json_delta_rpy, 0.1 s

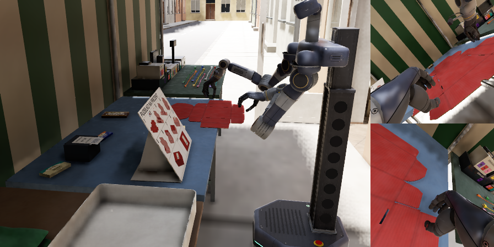R 573 -488 849, -10 2 -99, 97 -21 -10, 31, tips 15 24 124, 21 70 125, 4 70 125, -12 71 122, -28 73 109. L 338 -136 876, 55 -8 -83, -82 12 -56, 32, tips 15 -23 125, 21 -70 125, 4 -70 125, -12 -71 122, -28 -72 109. Base. Camera 318 1761 1398, 18 -93 -31, -98 -18 -1

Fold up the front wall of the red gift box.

{"right": {"position": {"x": -2.3, "y": 7.8, "z": 0.1}, "rotation": {"roll": 0.0, "pitch": 0.0, "yaw": 4.0}, "grip": 0.54, "thumb": {"thumb_x": 0.0, "thumb_y": -8.0, "thumb_z": 0.0}, "index": {"index_x": 0.0, "index_y": 9.0, "index_z": 0.0}, "middle": {"middle_x": 0.0, "middle_y": 8.0, "middle_z": 0.0}, "ring": {"ring_x": 0.0, "ring_y": 8.0, "ring_z": 0.0}, "little": {"little_x": 0.0, "little_y": 8.0, "little_z": 0.0}}, "left": {"position": {"x": -0.8, "y": -0.5, "z": -2.9}, "rotation": {"roll": 0.3, "pitch": -0.4, "yaw": 0.0}}}
